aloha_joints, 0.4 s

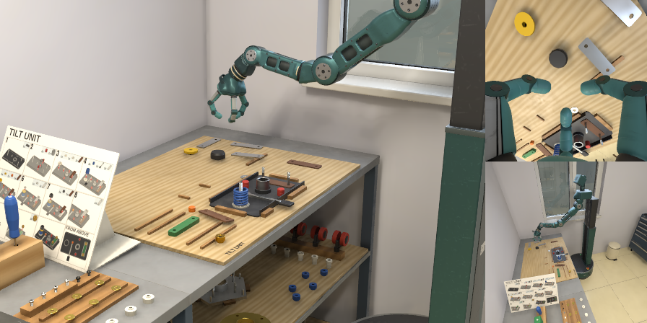R joints 1 43 57 13 -56 163, 693 19 938, 9 4 -99, -97 -23 -10, 47, tips 0 -33 139, 27 16 136, -27 16 136. Torso joints 739. Base. Camera -613 2077 1629, 49 -81 -33, -85 -52 0
[0.012, 0.751, 1.001, 0.229, -0.982, 2.847, 0.32, 0.000, -0.033, 0.139, 0.027, 0.016, 0.136, -0.027, 0.016, 0.136, 0.739, 0.000, 0.000, 0.000]

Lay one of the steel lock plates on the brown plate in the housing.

[0.122, 0.809, 0.881, 0.226, -0.899, 2.860, 0.32, 0.000, -0.032, 0.137, 0.028, 0.016, 0.136, -0.028, 0.016, 0.136, 0.739, 0.000, 0.000, 0.000]
